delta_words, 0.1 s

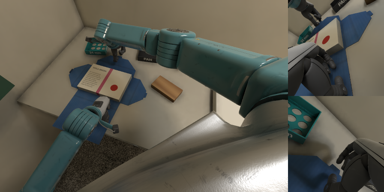R -128 524 535, -4 99 -11, 34 12 93, 17, tips 17 25 106, 17 70 108, 6 44 74. L -155 549 233, 0 100 5, 0 5 -100, 11, tips 17 -29 106, 17 -66 107, 6 -43 74. Base. Head -29 60. Camera 546, 0 87 50, 100 0 0

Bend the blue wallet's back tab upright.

R down 7 near 1 tipnear 1 open 1t500500500i500499500m500500500 L down 4 close 1t501500502i499500500m500500499 B500500500
